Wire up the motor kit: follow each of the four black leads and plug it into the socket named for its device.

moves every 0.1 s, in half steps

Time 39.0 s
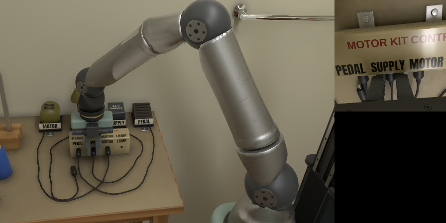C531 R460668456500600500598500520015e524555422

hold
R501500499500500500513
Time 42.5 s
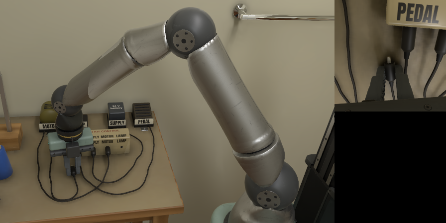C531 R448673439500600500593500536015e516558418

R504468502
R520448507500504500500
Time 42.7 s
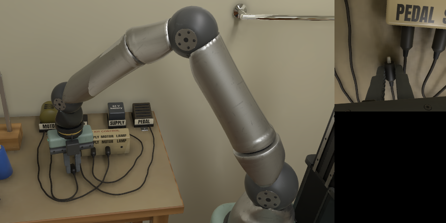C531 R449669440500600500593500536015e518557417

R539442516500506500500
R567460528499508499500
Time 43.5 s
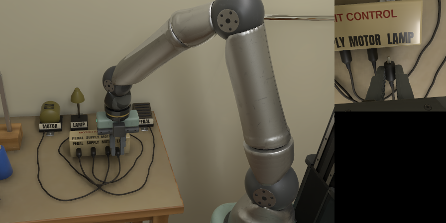C531 R479664453500600500598500521015e538547418

R516522515
R504514507
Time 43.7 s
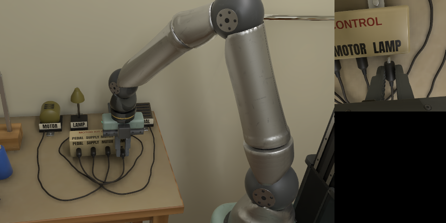C531 R481667455500600500598500520015e537547419

hold
hold
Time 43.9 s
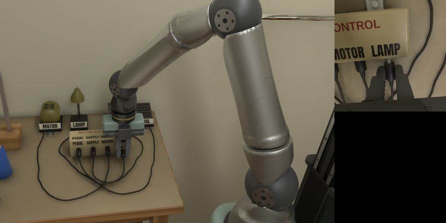C531 R481667455500600500598500520015e537548419

hold
R498500504
R497500508
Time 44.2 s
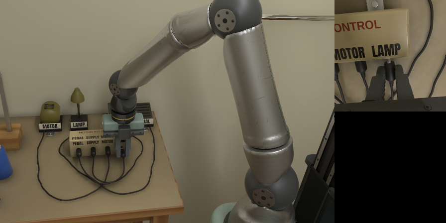C531 R481667456500600500598500520015e537548419

R497502511
R498500513
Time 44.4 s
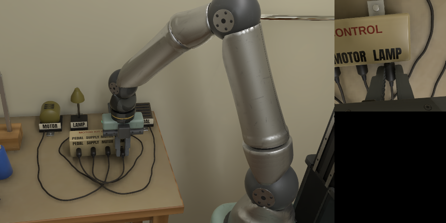C531 R481668457500600500598500520015e536548420

R498500515
R495500518
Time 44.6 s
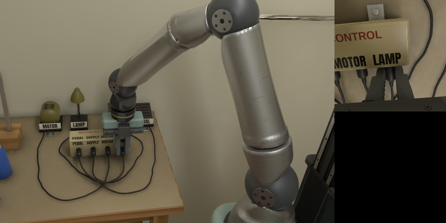C531 R481668458500600500598500520015e536548421

R493500522
R493500525
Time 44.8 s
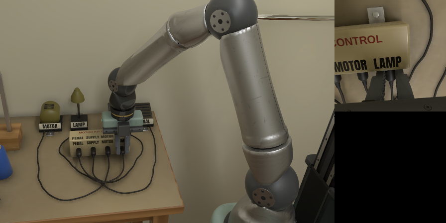C531 R480667459501600499598499520015e535549421

R492500527
R493500520
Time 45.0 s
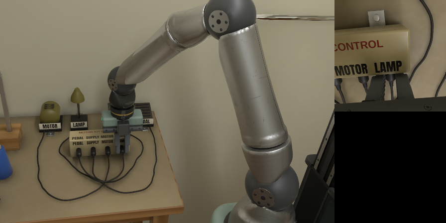C531 R480667460501600498598499520015e535549422

R495500513
R497500506
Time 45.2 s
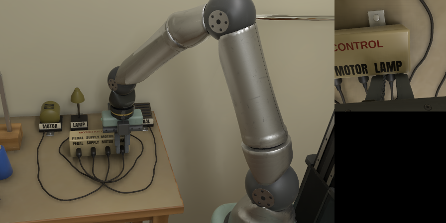C531 R480667460501600498598499520015e535549422

R497500500
R500500497
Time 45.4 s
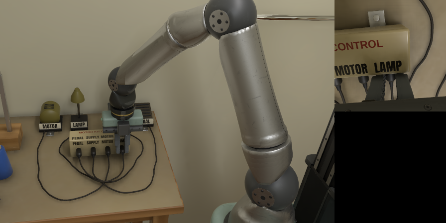C531 R480668460500600499598500520015e535549421

R500500497
hold
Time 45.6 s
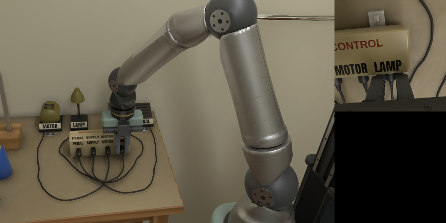C531 R480668460500600500598500520015e535549421

hold
R500500497500500500513
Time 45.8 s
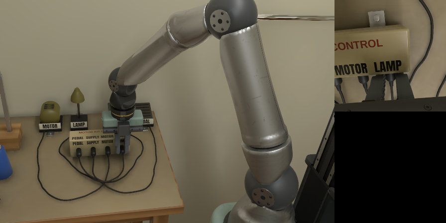C531 R480668460500600500598500520015e535549421

hold
hold
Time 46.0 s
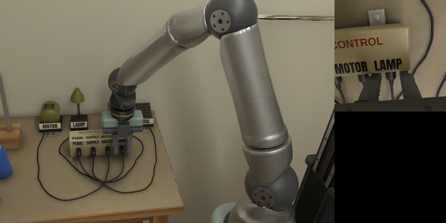C531 R480668460500600500598500520028e535549421

hold
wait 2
R500486500
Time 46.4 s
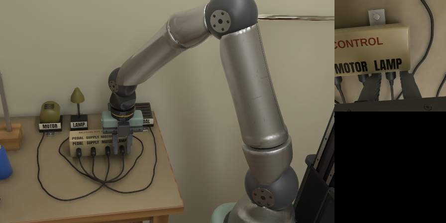C531 R480668460500600500598500520028e536549421

R499470499500500500504
R495448491
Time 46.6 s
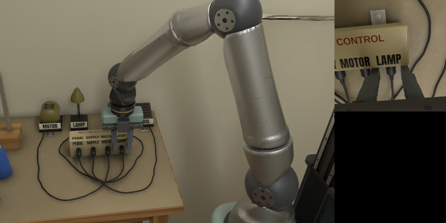C531 R480663459500600500598500520032e537548420

R488432481500500500525
R476430462
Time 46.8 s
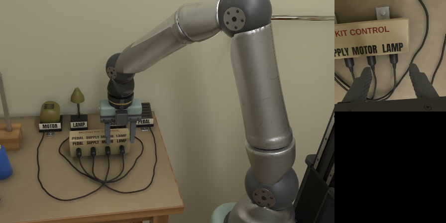C531 R478655457500600500598500520057e541546417

R466440447500500500531
R464452446
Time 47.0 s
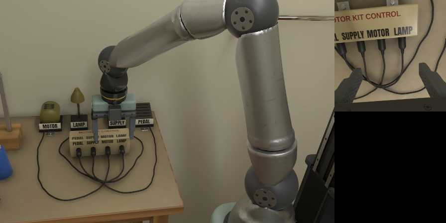C531 R475650452500600500598500520086e543545413

R469462455500500500524
R477474466
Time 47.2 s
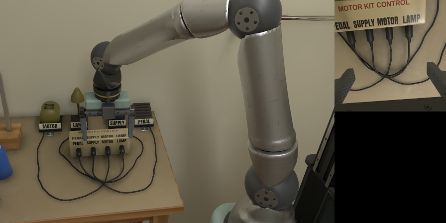C531 R471645446500600501598500520110e543544411

R485482478
hold
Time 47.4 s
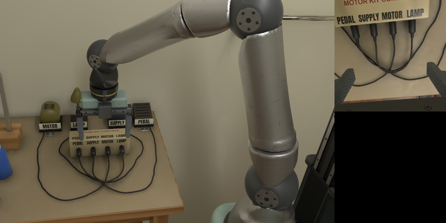C531 R470643444500600501598500520110e544544411

R497498497
hold
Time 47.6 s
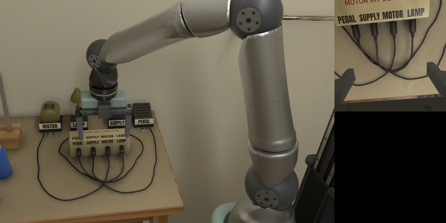C531 R470643444500600501598500520110e544544411

hold
hold
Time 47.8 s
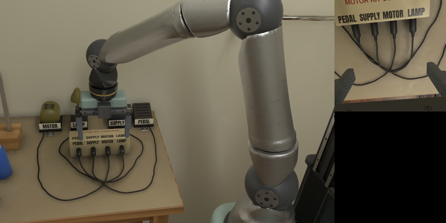C531 R470643444500600500598500520110e544544411

hold
hold
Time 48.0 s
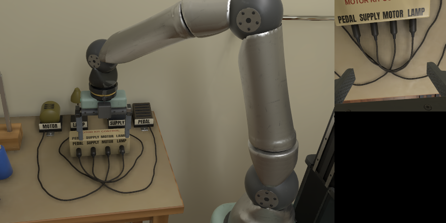C531 R470643444500600500598500520110e544544411

hold
hold
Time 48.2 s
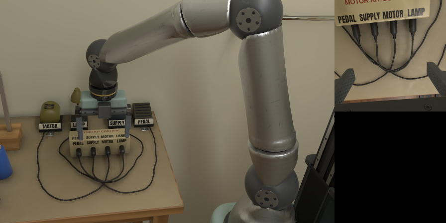C531 R470643444500600500598500520110e544544411

done
